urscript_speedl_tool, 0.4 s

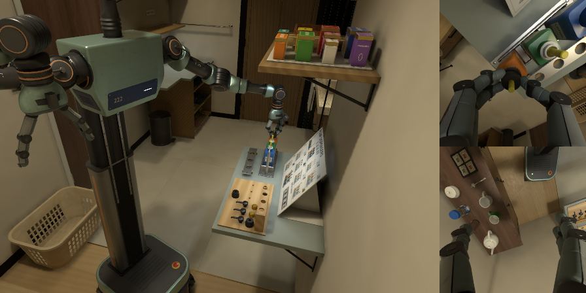R -358 332 554, 0 100 0, 57 0 82, 126, tips 0 -75 146, 12 74 147, -12 74 147. L 322 724 1406, 1 100 0, -85 1 -53, 21, tips 0 18 145, 12 -19 146, -12 -20 146. Base. Camera 882, 1 51 86, 100 -3 0

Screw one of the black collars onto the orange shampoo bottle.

speedl(in_tool([0.000, 0.000, 0.000, 0.00, 0.00, 0.00]), a=5) # right
rq_move(0) # right
set_thumb([0.000, 0.000, 0.000]) # right
set_index([0.000, 0.000, 0.000]) # right
set_middle([0.000, 0.000, 0.000]) # right
speedl(in_tool([-0.003, -0.003, 0.001, 0.00, -0.01, 1.97]), a=5) # left
rq_move(243) # left
set_thumb([0.000, 0.000, 0.000]) # left
set_index([0.000, 0.000, 0.000]) # left
set_middle([0.000, 0.000, 0.000]) # left
set_base([0.000, 0.000, 0.000])
